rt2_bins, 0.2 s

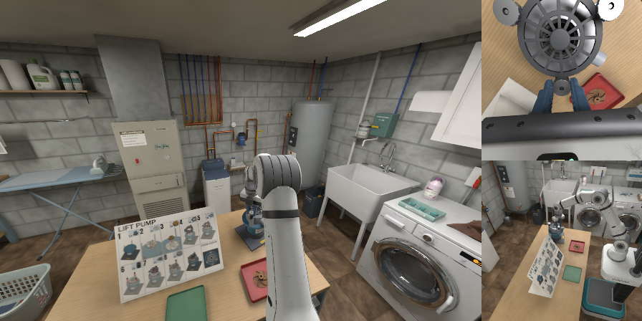R 620 -140 209, 0 0 -100, -69 -73 0, 25. Base. Camera 12 121 780, 87 -29 -39, -32 -95 0

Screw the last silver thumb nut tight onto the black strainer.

0 128 128 128 128 128 41 255 128 128 128
